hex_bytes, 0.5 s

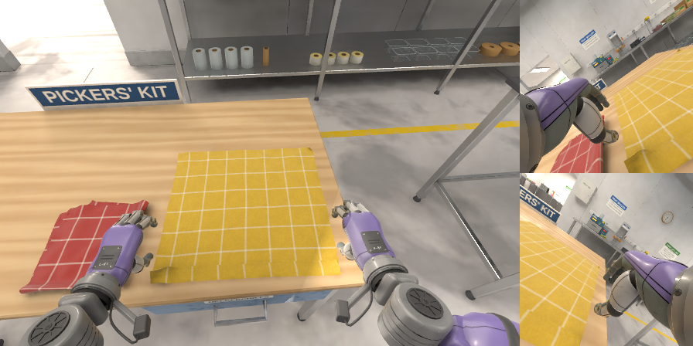R 174 494 229, -3 88 47, -5 -48 88, 51, tips 15 14 124, 21 80 125, 4 80 125, -13 81 122. L -233 495 206, -1 87 48, 2 48 -87, 52, tips 15 -13 124, 21 -80 126, 4 -80 125, -13 -81 122. Base. Head -5 52. Camera 1382, 0 79 62, 100 0 0

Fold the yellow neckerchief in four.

865B35A00C037FF80677380080080080080080080080080080080080086B4BEA054027E37B2759800800800800800800800800800800800800800800800800800
